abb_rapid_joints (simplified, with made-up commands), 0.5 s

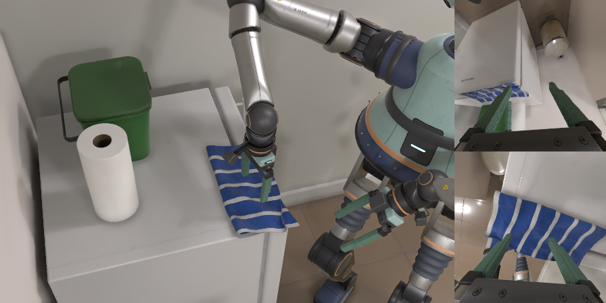R joints -52 127 34 119 -81 61 74, 377 -284 64, 0 -3 -100, -36 -93 3, 80. L joints 98 20 -122 132 24 -53 93, 354 -44 66, 46 -54 -71, 76 65 -1, 80. Torso joints 350. Camera 1081 198 1113, -53 -42 -74, -64 77 1
T_ROB_R: MoveAbsJ [-51.9,127.4,34.1,118.5,-81.4,60.6,74.0], v10, fine, tool0;
T_ROB_R: g_MoveTo 79.5;
T_ROB_L: MoveAbsJ [98.1,20.3,-122.0,132.0,23.5,-53.2,92.8], v10, fine, tool0;
T_ROB_L: g_MoveTo 80.0;
Set_torso [350.3];

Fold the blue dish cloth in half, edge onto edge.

T_ROB_R: MoveAbsJ [-51.1,120.8,30.5,114.9,-80.9,60.1,77.4], v80, fine, tool0;
T_ROB_R: g_MoveTo 79.3;
T_ROB_L: MoveAbsJ [98.2,20.4,-122.0,132.1,23.7,-53.1,92.8], v10, fine, tool0;
Set_torso [349.5];
